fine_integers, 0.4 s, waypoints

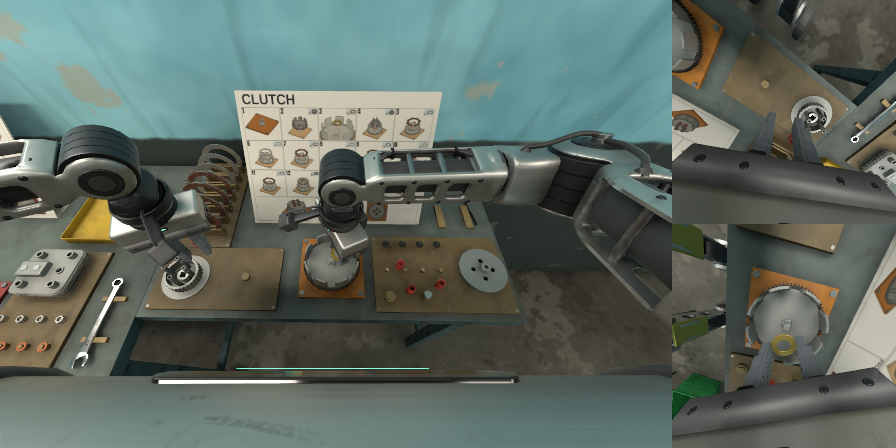R 333 -7 77, -2 1 -100, 90 43 -1, 32. L 307 250 133, 0 0 -100, -37 93 0, 24. Base. Head 0 57. Camera 110 0 528, 54 0 -84, 0 -100 0
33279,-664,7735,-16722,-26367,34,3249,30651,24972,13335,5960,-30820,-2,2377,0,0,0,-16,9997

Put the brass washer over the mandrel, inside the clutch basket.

33324,848,5915,-16826,-26531,4,97,30655,24959,13343,5843,-30823,-18,2377,0,-2,-5,-2,9977
